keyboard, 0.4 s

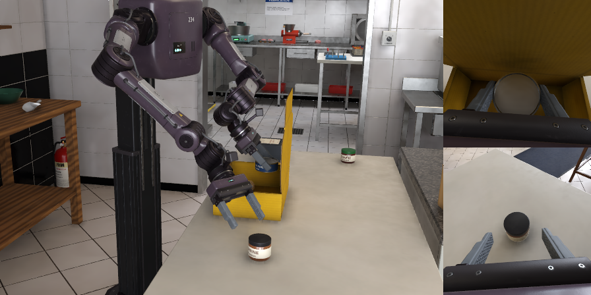R 71 540 1249, 48 64 -60, -78 0 -62, 83. L 156 495 1597, 67 73 -13, -20 1 -98, 72. Base. Camera 627, 0 27 96, 100 -1 0

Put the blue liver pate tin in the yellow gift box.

R> w1 L> a1 s4 q1 x10
